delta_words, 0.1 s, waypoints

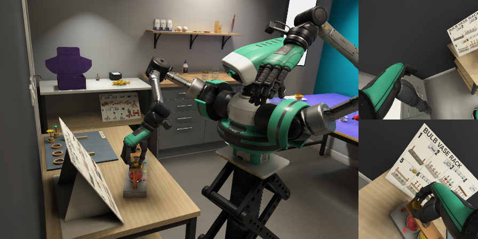R -140 512 977, 0 100 0, -88 0 -48, 21, tips 14 28 124, 24 64 126, 6 64 125, -10 40 66, -22 39 59. L 240 170 721, 0 100 0, 79 0 62, 96, tips 15 12 123, 21 -106 124, 4 -106 125, -13 -107 122, -28 -104 102. Base. Camera 656, 2 32 95, 100 -5 0

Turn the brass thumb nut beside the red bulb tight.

R left 2 cw 27 close 15t502508498i499496498m500498499r500500497l501500497 L left 1 down 1 tipaway 0 B500500500
